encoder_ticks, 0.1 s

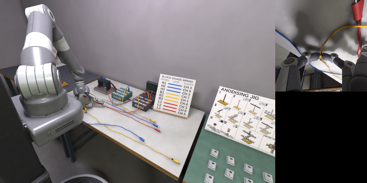R joints -62 56 -18 106 0 47 54, 373 279 18, -12 -34 -93, 89 -45 4, 6, tips 0 -17 158, 30 125 157, 0 12 160, -30 125 156. Torso joints 849. Camera -100 -551 667, 70 52 -49, 61 -79 4
1340,2684,1841,3252,2043,2585,2659,6,0,-17,158,30,125,157,0,12,160,-30,125,156,849

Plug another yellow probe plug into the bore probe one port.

1340,2684,1841,3252,2043,2585,2659,0,0,-15,156,30,121,160,0,7,158,-30,119,162,849
